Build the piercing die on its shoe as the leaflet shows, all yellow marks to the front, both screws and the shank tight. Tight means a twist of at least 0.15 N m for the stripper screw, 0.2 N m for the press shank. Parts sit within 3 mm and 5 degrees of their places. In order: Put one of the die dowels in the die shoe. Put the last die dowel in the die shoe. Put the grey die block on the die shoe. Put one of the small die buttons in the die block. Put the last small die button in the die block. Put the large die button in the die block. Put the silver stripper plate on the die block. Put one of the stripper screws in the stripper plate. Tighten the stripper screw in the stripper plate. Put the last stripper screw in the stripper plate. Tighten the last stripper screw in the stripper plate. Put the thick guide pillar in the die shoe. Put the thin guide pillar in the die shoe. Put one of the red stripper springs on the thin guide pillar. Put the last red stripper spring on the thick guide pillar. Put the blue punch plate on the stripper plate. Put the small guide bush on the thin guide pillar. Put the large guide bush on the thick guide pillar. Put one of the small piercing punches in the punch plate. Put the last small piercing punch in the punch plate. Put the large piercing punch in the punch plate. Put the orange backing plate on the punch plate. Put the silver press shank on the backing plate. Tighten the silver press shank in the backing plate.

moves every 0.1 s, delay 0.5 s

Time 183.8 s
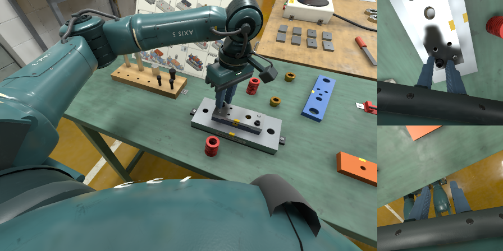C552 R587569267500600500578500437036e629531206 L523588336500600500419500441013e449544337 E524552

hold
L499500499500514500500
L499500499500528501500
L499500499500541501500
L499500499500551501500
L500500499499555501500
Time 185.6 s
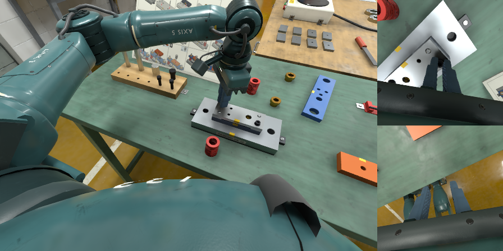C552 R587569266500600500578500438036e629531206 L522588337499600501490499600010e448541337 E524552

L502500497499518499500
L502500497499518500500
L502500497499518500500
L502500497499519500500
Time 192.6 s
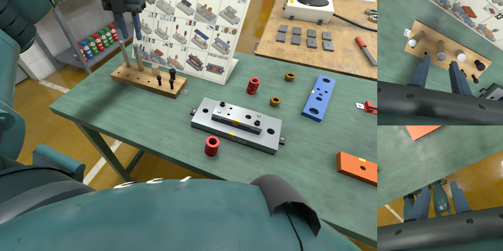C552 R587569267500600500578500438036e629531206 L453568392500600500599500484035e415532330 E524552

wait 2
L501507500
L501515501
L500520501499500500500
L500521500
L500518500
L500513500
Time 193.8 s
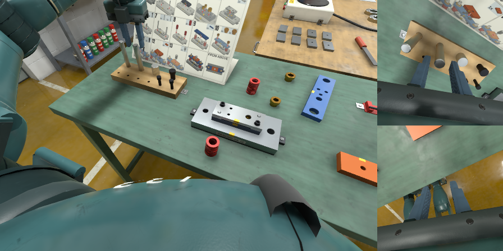C552 R587569267500600500578500438036e629531206 L454577392500600500599500484035e415536330 E524552

hold
hold
hold
hold
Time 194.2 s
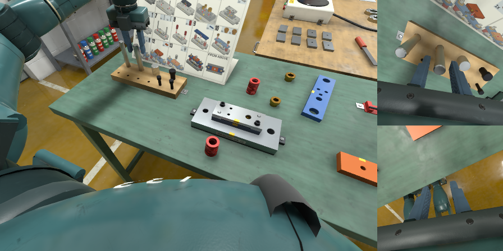C552 R587569267500600500578500438036e629531206 L454579393500600500599500484035e415536330 E524552

hold
hold
hold
L500489500
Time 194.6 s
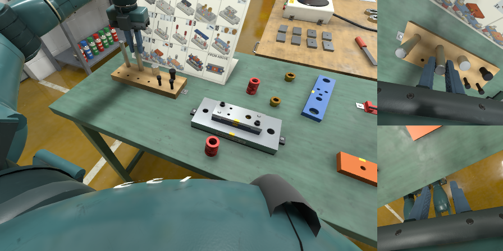C552 R587569267500600500578500437036e629531206 L454579393500600500599500483018e415536330 E524552

L501478499
L506468496
L512464491
L523467483e506485502
L534475476e507487502
L539484472e506488501
L541490470e508488502
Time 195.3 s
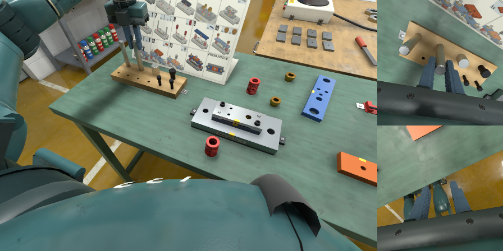C552 R587569266500600500578500437036e629531206 L454573392500600500599500483018e416533330 E524552

L542494470500499500500e509487501
L543497469e515489504
L542497469e517494505
L542497470e521496506
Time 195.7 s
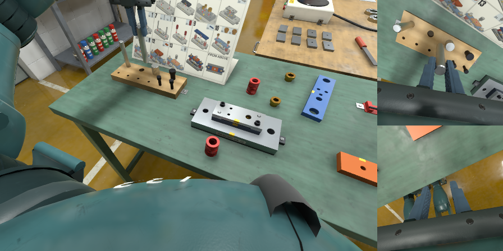C552 R587569266500600500578500438036e629531207 L466560384500600500598500483018e418527331 E524552

L542497470e524496506
L542496469e526494505
L542496470e528493504
L542496470e532494504
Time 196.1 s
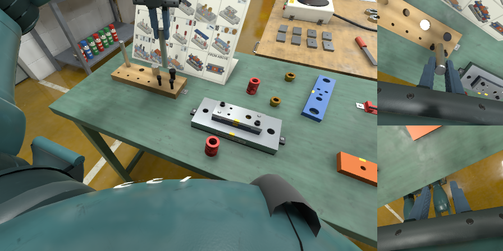C552 R587569266500600500578500438036e629531206 L484558370500600500599500483018e424523332 E524552

L542496470e533493502
L542497469
L542497470
L542496470
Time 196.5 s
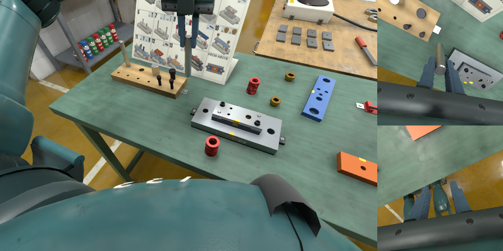C552 R587569266500600500578500437036e629531207 L503557356500600500599500483018e436521335 E524552

L542497469
L542498469
L542503470
L540509472
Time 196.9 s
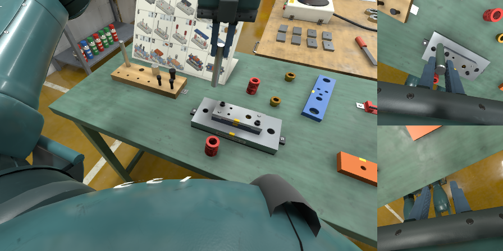C552 R587569266500600500578500438036e629531207 L519556344500600500599500483018e447518335 E524552

L535521475
L528529480501500499500
L517530488
L507525495
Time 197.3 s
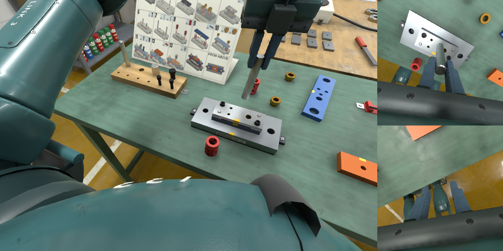C552 R587569267500600500578500437036e629531207 L540555329500600499599500483018e469516331 E524552

L501514499
hold
hold
hold
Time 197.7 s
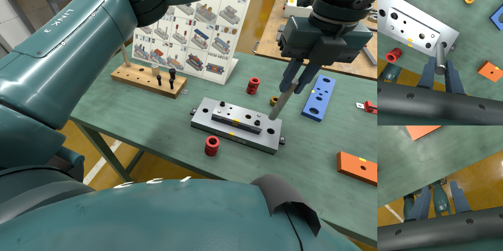C552 R587569267500600500578500438036e628531207 L554565319500600500599500483018e481521328 E524552

hold
hold
hold
hold
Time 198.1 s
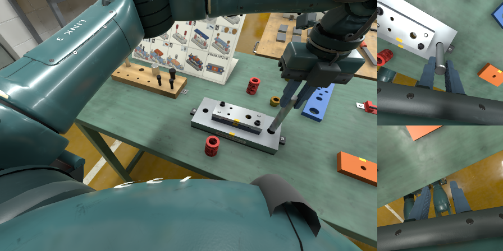C552 R587569266500600500578500438036e629531206 L555570318500600500599500484018e481523328 E524552

L499500500
L499501498
L500503498
L500504499
L500505500
L500505500
L500504499
L500504499
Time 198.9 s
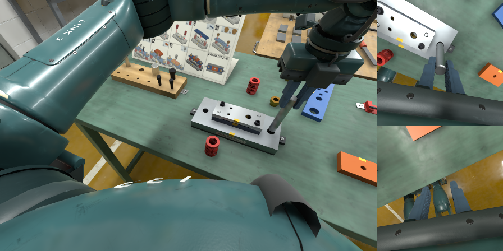C552 R587569266500600500578500437036e629531207 L555571318500600500599500484018e481523328 E524552

L500505500
L500505500
L500504500
L500504500
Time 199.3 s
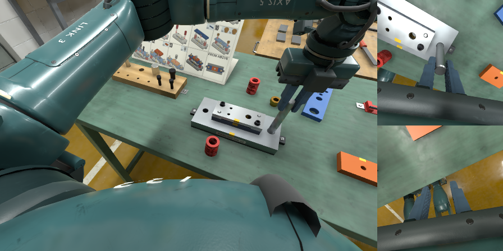C552 R587569266500600500578500437036e629531206 L555574318500600500599500484018e481524328 E524552

L500504500
L500505500
hold
L500501500
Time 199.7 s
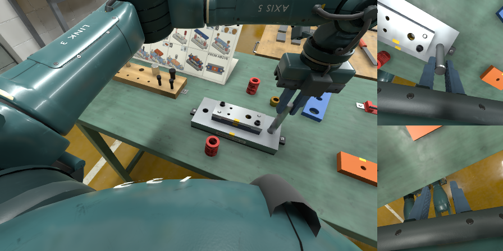C552 R587569266500600500578500438036e629531206 L555576318500600500599500484018e481526329 E524552

hold
hold
L500500499500501500511
hold
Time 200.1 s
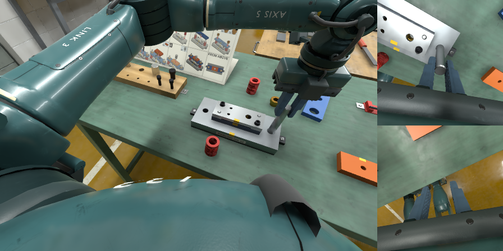C552 R587569266500600500578500438036e629531206 L555578318500600500599500484018e481527329 E524552

hold
hold
L500498500
L500490500
L498480501
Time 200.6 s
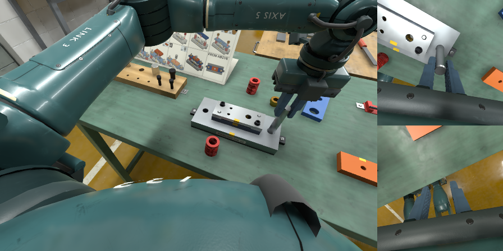C552 R587569267500600500578500438036e629531207 L555578317500600500599500483027e481527329 E524552

L490475507500499500500
L480474514500498500500
L468480522499497500500e469489510
L460488527499497500503e460494512
